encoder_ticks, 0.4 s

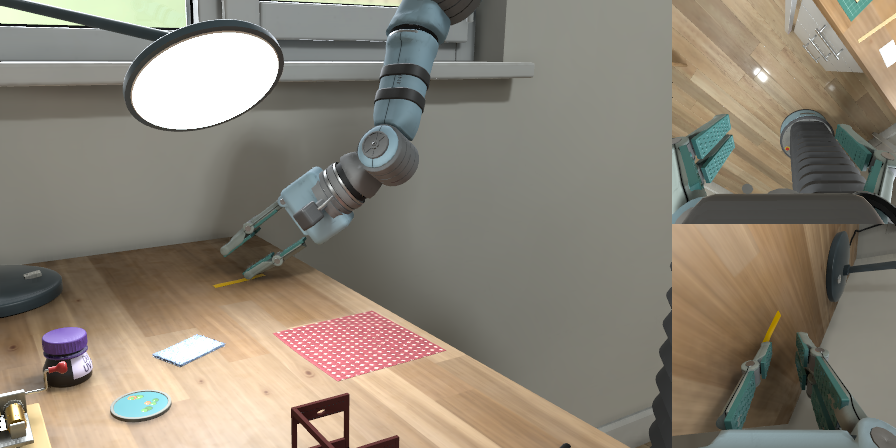R joints -58 67 84 -5 -52 -129, 79 -713 33, 6 -80 -60, 5 -60 80, 30. L joints 70 0 45 0 -115 0, 553 212 236, 0 0 -100, 0 -100 0, 120. Torso joints 348. Camera 873 -375 287, -94 -26 -24, -26 96 0
1389,2809,3007,1993,1460,582,30,2843,2048,2561,2048,738,2048,120,348

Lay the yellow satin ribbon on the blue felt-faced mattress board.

1410,2795,2981,1996,1489,557,29,2844,2047,2562,2047,738,2048,120,348
